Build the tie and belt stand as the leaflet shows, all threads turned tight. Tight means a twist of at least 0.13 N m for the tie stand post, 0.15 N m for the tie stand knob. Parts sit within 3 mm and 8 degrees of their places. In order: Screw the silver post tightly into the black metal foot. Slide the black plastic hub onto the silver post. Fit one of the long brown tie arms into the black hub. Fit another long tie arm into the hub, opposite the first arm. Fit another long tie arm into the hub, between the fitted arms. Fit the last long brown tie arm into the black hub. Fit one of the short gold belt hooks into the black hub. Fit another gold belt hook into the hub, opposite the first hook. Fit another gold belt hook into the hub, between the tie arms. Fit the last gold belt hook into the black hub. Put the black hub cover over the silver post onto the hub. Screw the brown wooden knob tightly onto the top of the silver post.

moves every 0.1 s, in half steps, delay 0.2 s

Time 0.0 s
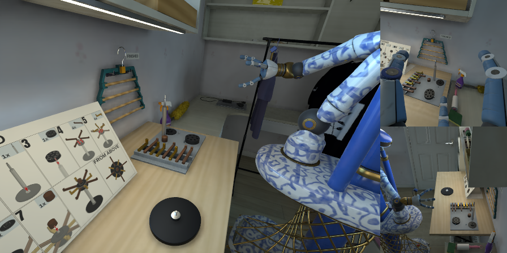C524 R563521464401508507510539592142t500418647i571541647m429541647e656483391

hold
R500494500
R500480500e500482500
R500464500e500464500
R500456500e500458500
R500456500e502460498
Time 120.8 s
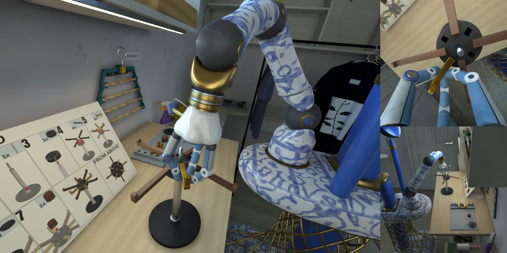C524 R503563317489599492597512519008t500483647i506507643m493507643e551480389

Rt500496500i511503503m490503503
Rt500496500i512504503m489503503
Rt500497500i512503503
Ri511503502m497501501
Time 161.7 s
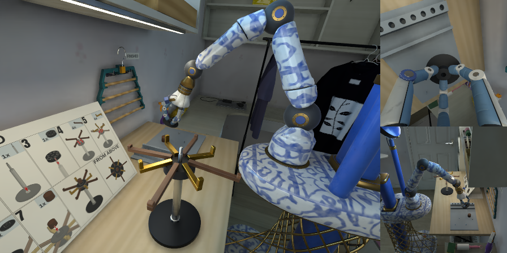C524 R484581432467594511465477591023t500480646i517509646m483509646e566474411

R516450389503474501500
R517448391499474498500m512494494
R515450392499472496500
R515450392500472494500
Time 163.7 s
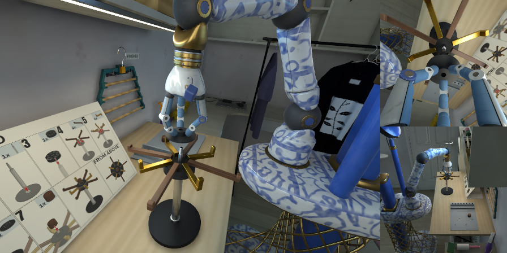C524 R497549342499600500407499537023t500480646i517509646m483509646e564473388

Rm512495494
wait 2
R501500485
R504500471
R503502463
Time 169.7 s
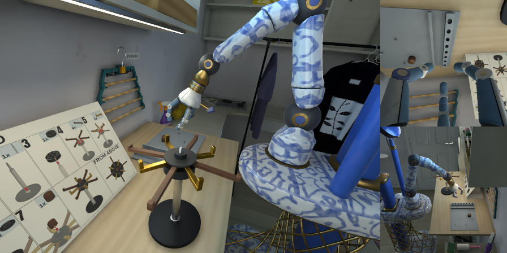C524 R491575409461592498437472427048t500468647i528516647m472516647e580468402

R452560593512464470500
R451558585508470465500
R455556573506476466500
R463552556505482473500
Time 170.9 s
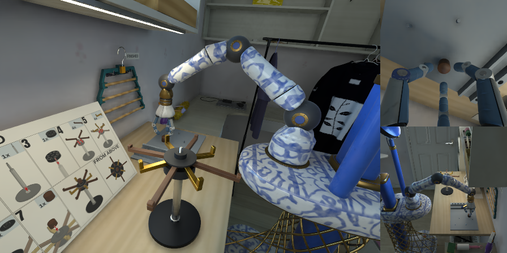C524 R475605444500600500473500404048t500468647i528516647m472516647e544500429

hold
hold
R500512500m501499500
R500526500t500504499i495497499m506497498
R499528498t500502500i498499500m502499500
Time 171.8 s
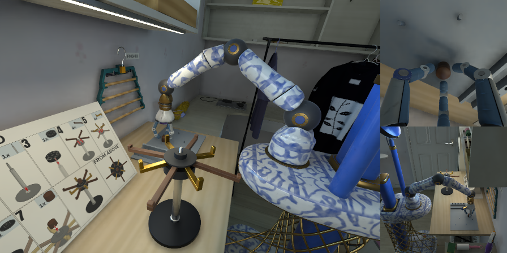C524 R474611444500600500473500404040t500471646i524514646m476514646e542503429

hold
Ri502501500
Rt500503500i497498500m502499501
Rt500506500i495497500m504498500
Rm504497500
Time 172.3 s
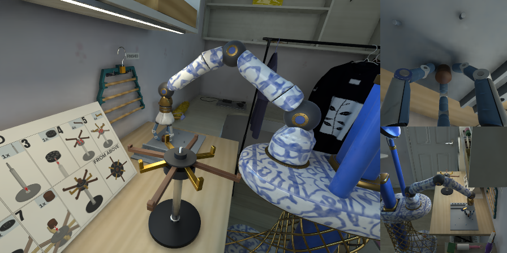C524 R474613444500600500473500404041t500471647i524514647m475514646e541504430

Rt500506500i495497500m505497500
Rt500505500i496498500m504497500
Rt500502499i497498499m502499499
Rt500505498i493496497m506497497
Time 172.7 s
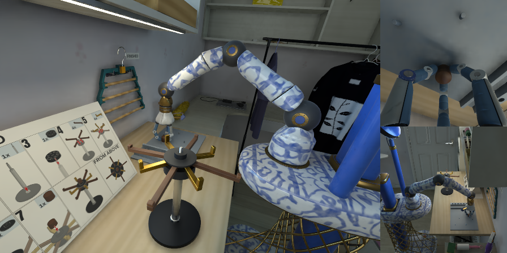C524 R474613444500600500473500404029t500478647i519511647m480511647e541504430

Rt500508496i489493494m511494495
R500498500t500510496i488492494m512493495
R500488500i488493494
R500478500m511494495
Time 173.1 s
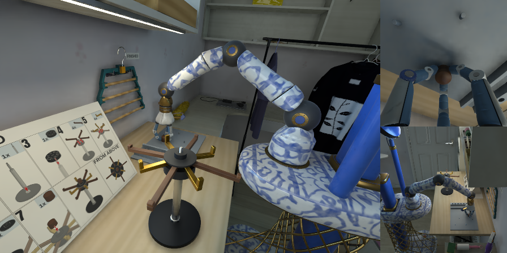C524 R474613444500600500473500404026t500479646i518510646m482511646e541504430

R500470500t500510496i488492494
R500466500m511493494
R500466500
R499472498t500510495i487492493m512493494
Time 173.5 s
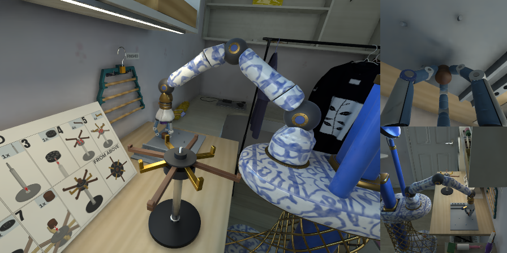C524 R474608444500600500473500404025t500479646i518510646m482511646e542502429

R499484498m511493494
hold
hold
hold
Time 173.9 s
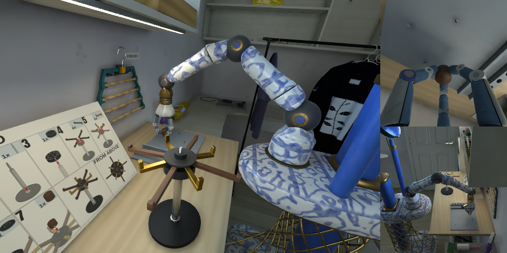C524 R474603444500600500473500404025t500479646i517510646m482510646e544500428

R502484495501498502500
R505468485501494504500
R509462467503488507500
R511464449507482512500
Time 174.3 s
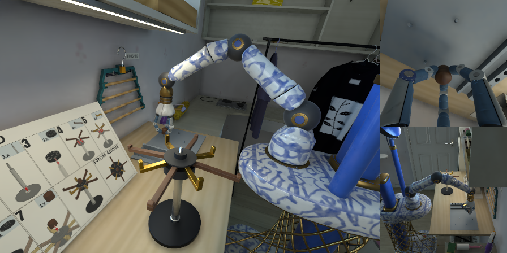C524 R474601443499600500474500403025t500479646i517510646m482510646e544499428

R516462428510476520500
R519458409511470524500
R522454400515466524500t500510496i488491494
R523454397517462522500
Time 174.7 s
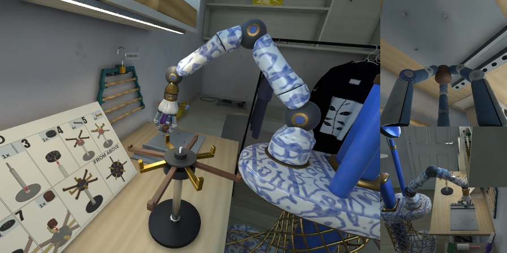C524 R477592430486599505489504401025t500479646i517510646m482510646e552487421

R525452395515458518500
R527450396516454513500
R528448398516450509500
R529448400515448505500
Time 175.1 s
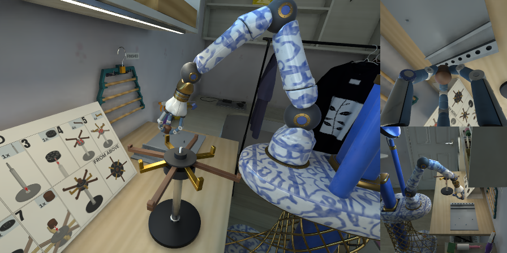C524 R482582407468594510518517403025t500479646i518510646m482510646e565474406

R530448403513444500500
R530446403511440496500
R532446403511436494500
R532446403512436491500
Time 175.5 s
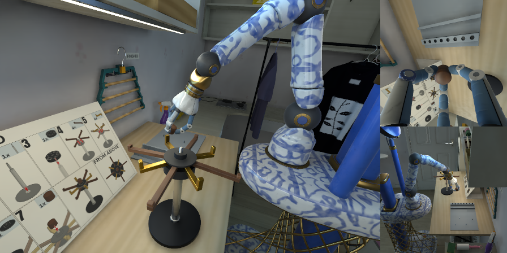C524 R489570385461592506555529421025t500479646i518510646m482510646e579467396

R529448401511436489500
R526450398512438487500
R525452395513442482500
R522456394513446478500
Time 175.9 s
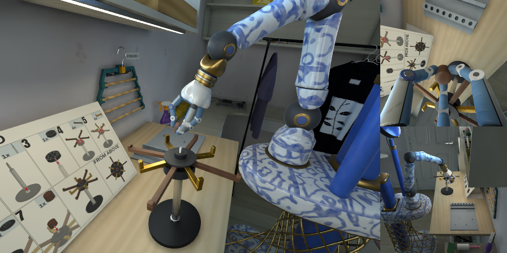C524 R496558363465594497586531460025t500479646i518510646m482510646e588465390

R518462393513448472500
R513468393511452468500
R508480407510460471500
R505490428508466476500m510493495
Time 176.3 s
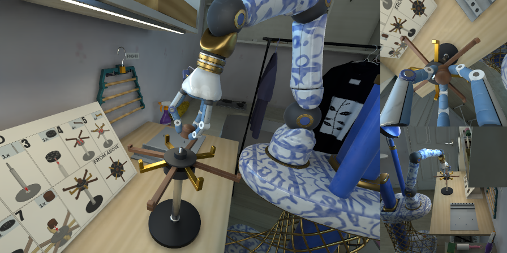C524 R502549339484599497599517502025t500479646i518510646m482510646e578467391

R496506461504478483500
R488520492501490491500
R491516504
R497506503
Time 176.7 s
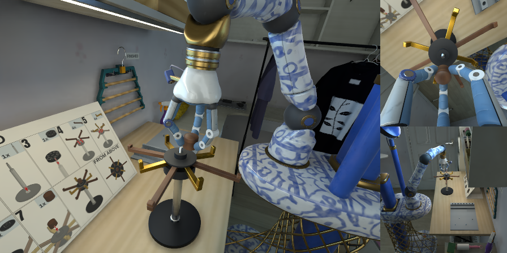C524 R503548326499600501597501524025t500479646i517510646m482510646e558476387

hold
hold
hold
hold
hold
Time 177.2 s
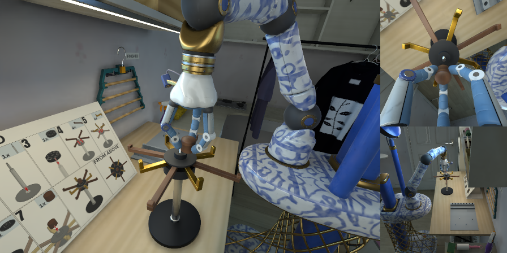C524 R502550327500600500597500524025t500479646i517510646m482510646e556477387

R492502512
R482504522498500501500
R482506522i489490493m510493495
R489508515
R494510507
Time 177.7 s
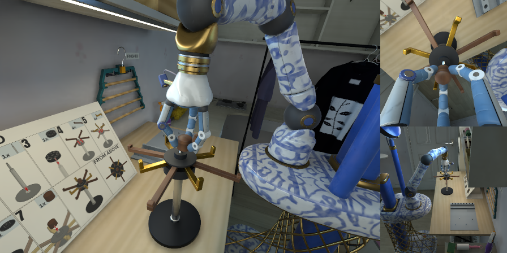C524 R500551329500600499597501524025t500479646i517510646m482510646e556477389

R499512503
R500514500
R500514500
hold
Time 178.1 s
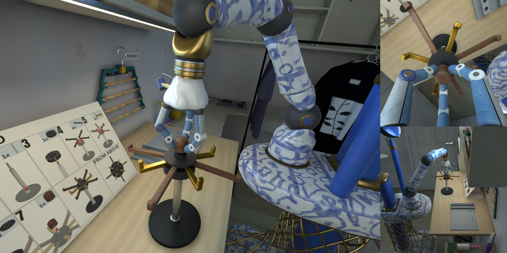C524 R499553331500600499597501524025t500479646i518509646m482510646e555478390

hold
hold
R500504500499546498500
R500504500497592499500
R500502500498606501500
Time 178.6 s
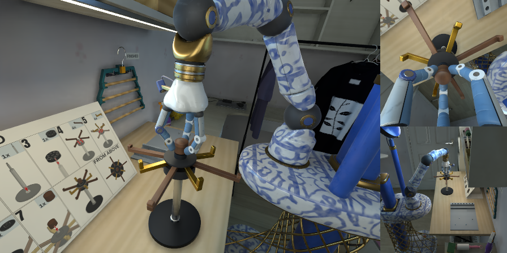C524 R499554331499600499597501524025t500479646i518509646m482510645e555478390

R500502500500608500500i488492494m509492495
R500502500500608500500
R500502500500608500500
R500502500498608501500
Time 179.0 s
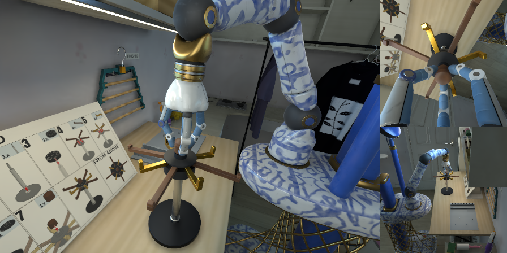C524 R499554331500600499587500451025t500479646i518509646m482510645e558476386

R500502500498610501500
R501502502497610499500
R501502502497608499500
R501502502500608500500
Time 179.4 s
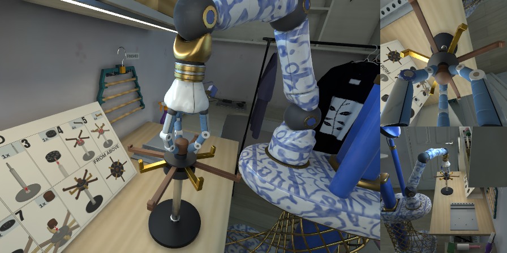C524 R499554331499600499523499403025t500479646i517509646m482510646e561474382

R502500499500608500500
R503500501497608499500
R503500501497608499500
R503500501500608500500
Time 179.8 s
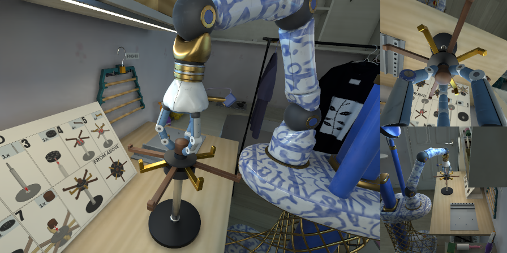C524 R499554331500600499445499417025t500479646i517510646m481510646e563474379

R503500501500606500500
R503500501498608501500
R503500501498608501500
R503500501500606500500
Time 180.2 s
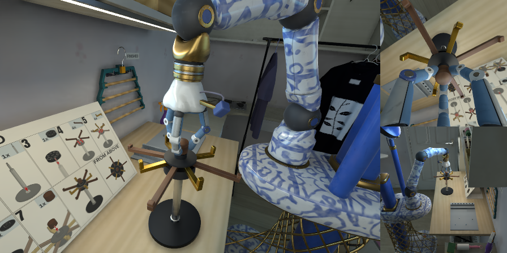C524 R499555331500600499401500485025t500480646i517510646m481511646e565473377

R502500499500608500500
R502500499498608501500
R504500499498608501500
R504500499499608498500
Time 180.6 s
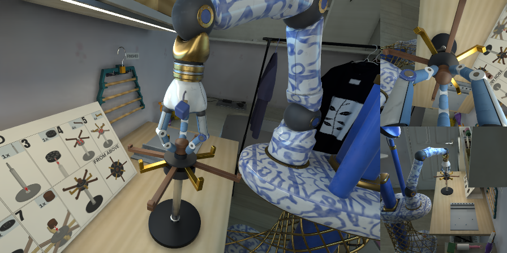C524 R498555331500600499422500562025t500480646i518510646m481511646e566473374

R502500499499608498500
R502498499500606500500
R504498499500600500500t500511496i488490494m509491496
R504500499500562500500
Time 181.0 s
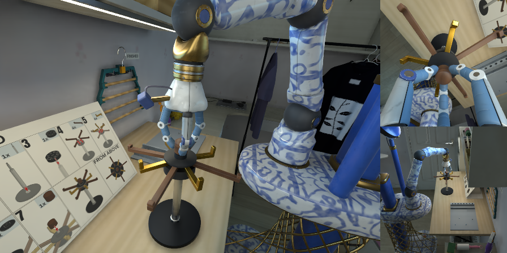C524 R498555331500600499493501600025t500479646i518510646m482511646e567473372

hold
R502500499500502500500
hold
Rt500509496i490494495m506493496
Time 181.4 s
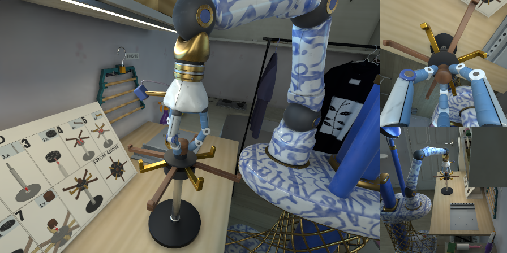C524 R499555331500600499540501591025t500479646i519509646m482510646e569473371

Rt500503499i497498499m502498499
Rt500499500i501500500m499500500
Rt500499500i501500500m499501500
Rt500498500i501501500m498501500
Rt500498500i502501500m498501500
Rt500495500i504503500m496502500
Ri504503499m496502500
hold
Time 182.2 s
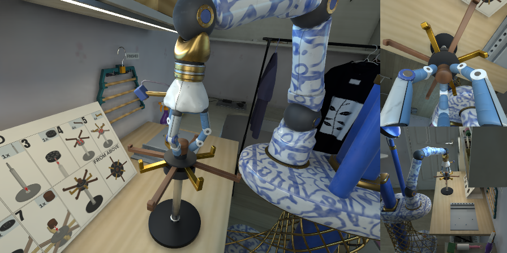C524 R499555331500600499540501592031t500476647i521511647m480512646e569473371

Ri501501500
hold
R498498501
R498498501502492499500m499500500
R498500501502454499500
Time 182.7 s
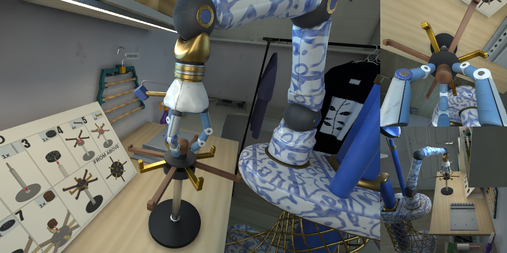C524 R499555331500600499540501592040t500472647i525514646m476514646e569473371

R498500501502416499500
R500500500500400500500
R500500500500394500500
R500500500500394500500
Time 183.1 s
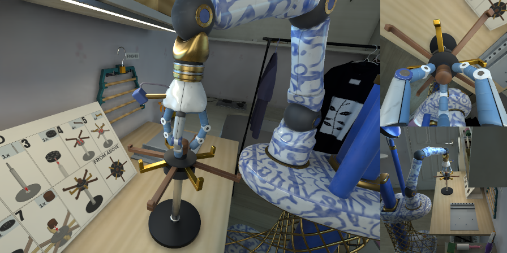C524 R498555331500600500507500600040t500472647i525514647m476514646e567473371

R500500500502394499500
R500500500502394499500
R500500500499396498500
R501500502499396498500
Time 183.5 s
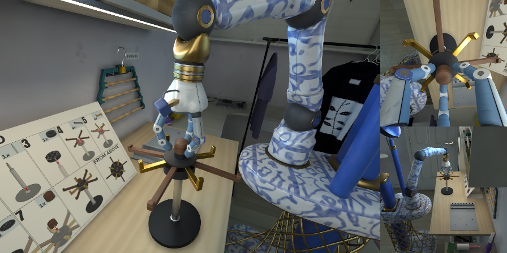C524 R498555331500600500432500573040t500472647i525514647m476514646e566473373

R500498500502396499500
R500498500502394499500
R500500500501394497500
R500500500501396497500
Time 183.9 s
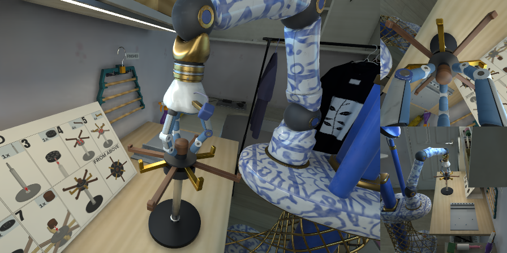C524 R498555331500600500400500502040t500472647i525514647m476514646e565473376

R500500500500396500500
R500500500500396500500
R501500502501396497500
R500502500501394497500
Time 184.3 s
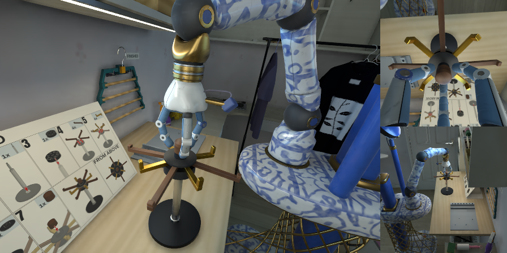C524 R498555331500600500430500428040t500472647i525514647m476514646e563474378

R500500500502394499500
R500498500500394500500
R500500500499394498500
R500502500501394497500
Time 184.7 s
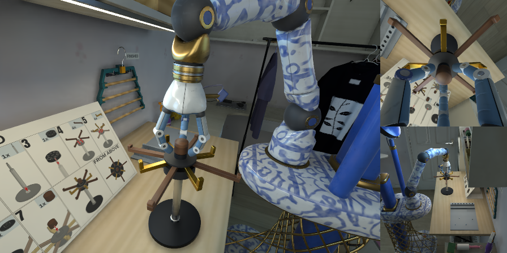C524 R499555331500600500504500400040t500472647i525514647m476514646e561475381

R500500500502394499500t500503500i497499500m502499500
R500500500500396500500t500505500i495498500m504498500
R501500502500396500500t500505500
R501500502502396499500t500505500i495498500m504498500
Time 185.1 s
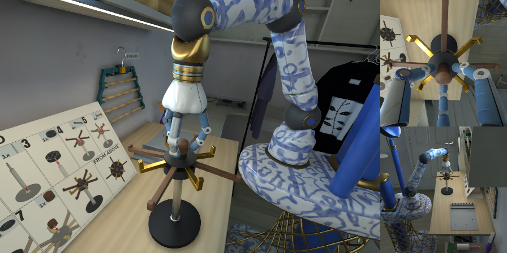C524 R498555331500600500576500435039t500473647i524513647m476514646e558476384

R500500500502402499500t500504500i496497500m504498500e480512520
R500500500499440498500t500501500m504498500
R500500500499488498500t500503499i497498499m502499499
R502500499500542500500t500507497i492496496m507497497
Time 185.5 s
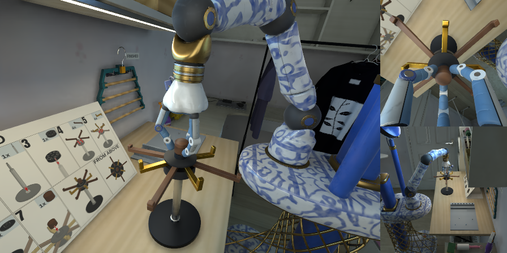C524 R499555331500600500600500508029t500478647i519511647m480511646e555478388

R500500500501586502500t500509496i490494495m509496496
R500498500499602503500t500509496m509495496
R502498499499606503500t500509496i489494494m510494495
R502498499498606501500t500510496i487494494m511493495
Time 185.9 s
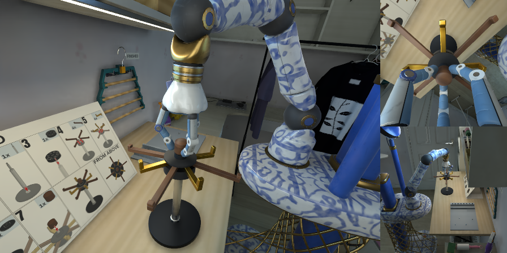C524 R498555331500600500598500483026t500479647i518510647m481511646e556477387

R500498500498606501500t500511495i486494493m511493494
R500496500500606500500
R500496500501604502500
R500496500499604503500
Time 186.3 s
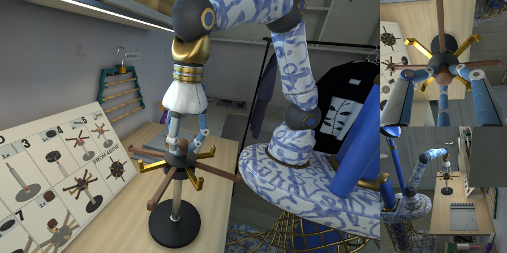C524 R498555331500600500554500416025t500479646i518510646m482510646e559475384

R502496499499606503500
R500496500498606501500
R500496500498604501500
R500496500500606500500
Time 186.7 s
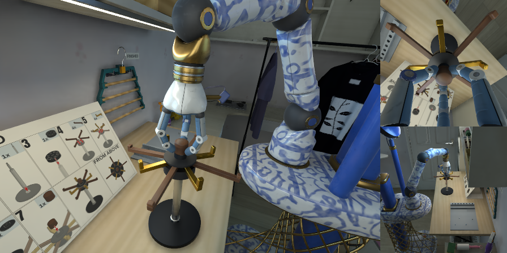C524 R499555331500600500476500403025t500479646i518510646m482510646e562474380

R500496500500606500500
R500496500499606503500
R500496500499604503500
R500494500501606502500
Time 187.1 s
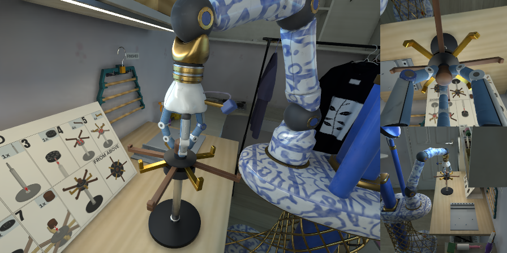C524 R499555331501600500413501450025t500479646i518510646m482510646e563474378

R498494501500606500500
R499494503498604501500
R501494502499604503500
R501494502501606502500
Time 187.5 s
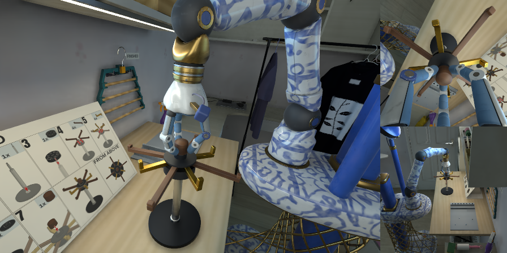C524 R499555331501600500404501529025t500479646i518510646m481510646e565474375

R501494502501606502500
R501494502498606501500
R501494502498606501500
R501494502501606502500
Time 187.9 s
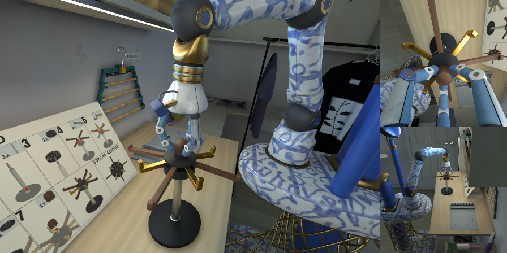C524 R498555331500600500455500589025t500479646i518510646m481510646e567473372

R501494502501596502500
R501494502500560500500
R503494501500522500500
hold
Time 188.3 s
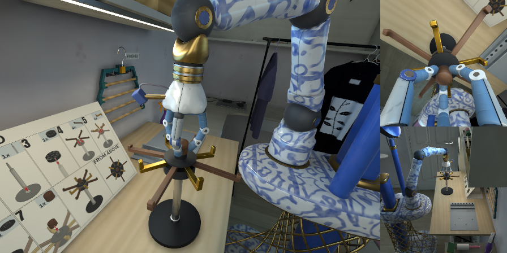C524 R498555331500600500531500595025t500479646i518510646m481510646e568473370

hold
Rt500508497i490495495m509496496
Rt500503499i496498499m503498499
Rt500499500i501500500m499500500
Rt500499500i501501500m499501500
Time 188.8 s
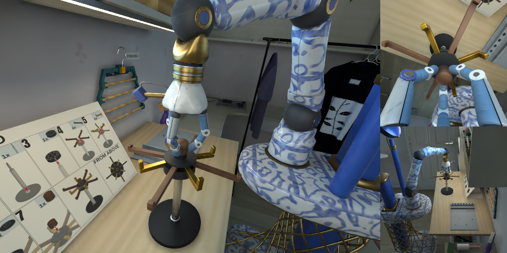C524 R498555331500600500540500592026t500479646i518510646m481510646e568473370

Rt500499500i501501500m498501500
Rt500498500i501501500m498502500
Rt500495499i504503499m496503500
hold
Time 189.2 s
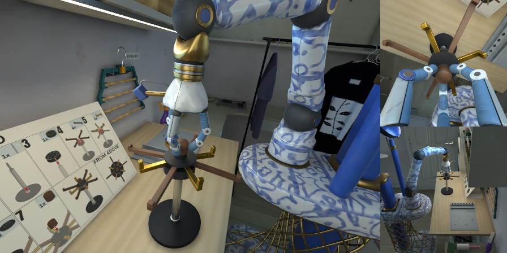C524 R499555331500600500540500592030t500477647i520511647m480511646e568473370

Rt500497500i503502500
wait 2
Ri501500500
R500500500500492500500
R500500500500454500500
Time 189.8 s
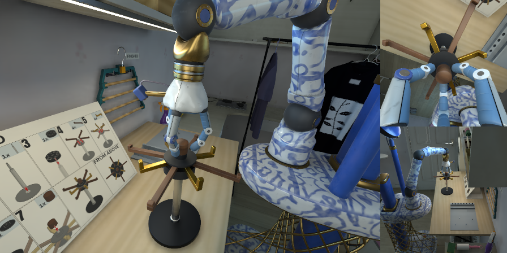C524 R499555331500600500540500592039t500472647i524514647m476513646e568473370

R500500500500416500500
R500500500500398500500
R499500503502396499500
R499498503501394497500
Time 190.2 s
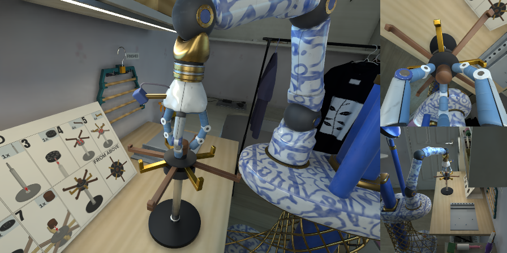C524 R499555331500600500507500600040t500472647i524514646m476513646e568473371

R500498500501394497500
R500500500500394500500
R500500500500396500500
R500500500500396500500
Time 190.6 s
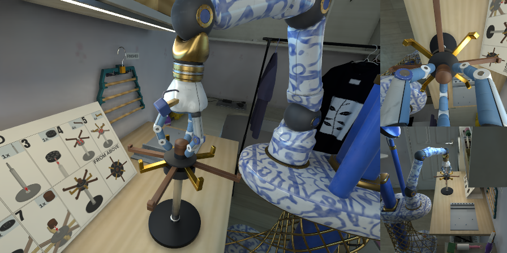C524 R498555331500600500432500573040t500472647i525514646m476514646e566473373

R500500500501394497500
R500500500501394497500
R500500500500394500500
R500498500500394500500
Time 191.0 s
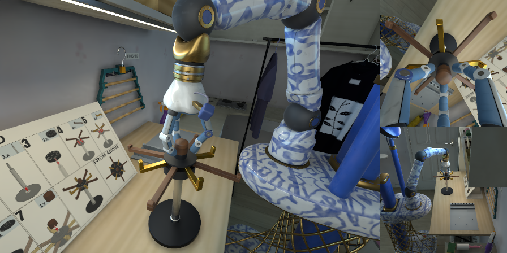C524 R498555331500600500400500501040t500472647i525514646m476514646e565473376

R500498500502396499500
R500500500501396497500
R501502502501396497500
R501500502502394499500
